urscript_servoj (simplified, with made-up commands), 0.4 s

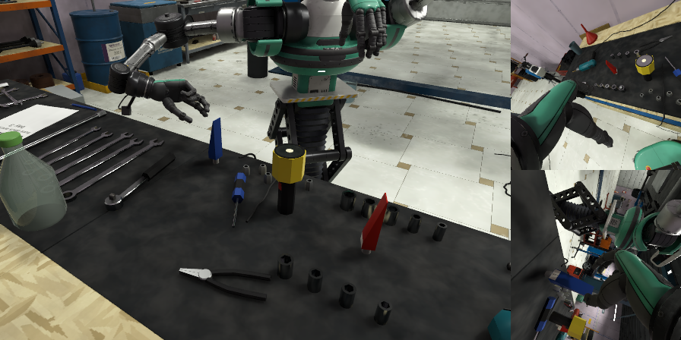R joints 101 121 -110 97 -31 102 0, 226 -444 135, 63 63 -45, -71 70 -1, 54, tips 15 12 124, 24 81 125, 6 82 125, -10 40 66, -22 39 59. L joints 123 16 -83 108 -93 96 -88, 358 -69 332, 0 0 -100, -100 0 0, 96, tips 15 12 123, 21 -106 124, 4 -106 125, -13 -107 122, -28 -104 102. Torso joints 380. Camera 1126 -479 508, -83 19 -53, 22 98 1
right: servoj([1.7630, 2.1036, -1.9229, 1.6901, -0.5465, 1.7770, -0.0086])
right: rq_move(112)
right: set_thumb([0.015, 0.012, 0.124])
right: set_index([0.024, 0.081, 0.125])
right: set_middle([0.006, 0.082, 0.125])
right: set_ring([-0.010, 0.040, 0.066])
right: set_little([-0.022, 0.039, 0.059])
left: servoj([2.1408, 0.2764, -1.4566, 1.8900, -1.6297, 1.6832, -1.5356])
left: rq_move(0)
left: set_thumb([0.015, 0.012, 0.123])
left: set_index([0.021, -0.106, 0.124])
left: set_middle([0.004, -0.106, 0.125])
left: set_ring([-0.013, -0.107, 0.122])
left: set_little([-0.028, -0.104, 0.102])
set_torso([0.380])

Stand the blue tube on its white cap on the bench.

right: servoj([1.7753, 2.1077, -1.9116, 1.6998, -0.5433, 1.7833, 0.0148])
right: rq_move(111)
right: set_thumb([0.014, 0.012, 0.124])
right: set_ring([-0.010, 0.041, 0.065])
right: set_little([-0.022, 0.039, 0.060])
left: servoj([2.1404, 0.2768, -1.4569, 1.8910, -1.6302, 1.6827, -1.5350])
